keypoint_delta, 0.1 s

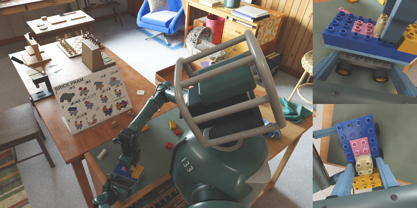R -123 946 677, 0 100 0, 42 0 91, 42. L -152 1016 656, 37 44 82, 91 -1 -41, 95. Base. Camera 1055, -1 64 77, 100 1 0

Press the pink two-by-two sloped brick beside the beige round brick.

R499474505498499500501499499 L500503500489502503511502493
